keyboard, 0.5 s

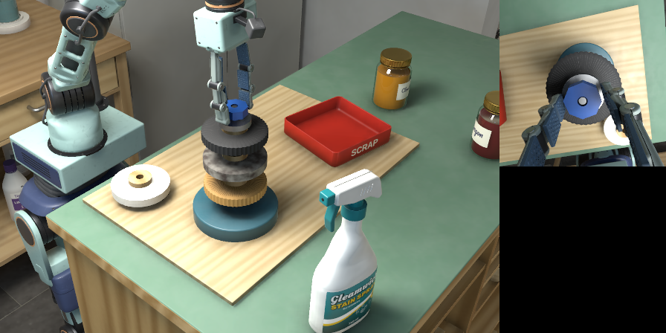R -26 576 967, 7 100 -4, -61 1 -79, 54. Base. Camera 842, 0 59 80, 100 0 0

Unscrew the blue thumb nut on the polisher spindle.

> r1 w1 i1 e21 l1 z6
